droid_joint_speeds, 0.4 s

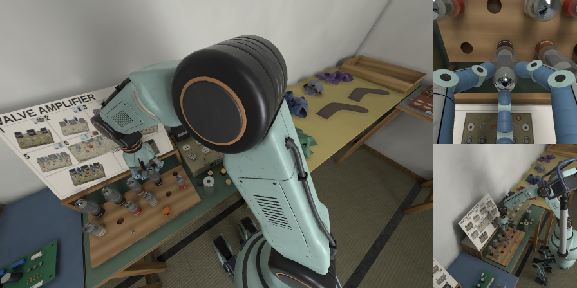R joints -30 19 95 -7 57 -28, 420 242 130, 0 -1 -100, 48 88 -1, 28, tips 0 -21 146, 19 11 147, -20 11 147. Torso joints 184. Base. Camera 43 170 629, 55 -34 -77, -52 -85 0

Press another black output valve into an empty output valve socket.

[0.01, -0.07, -0.04, 0.01, 0.10, -0.02, 0.93, 0.000, 0.029, -0.017, -0.034, -0.019, -0.026, 0.035, -0.021, -0.027, 0.000, 0.000, 0.000, 0.000]
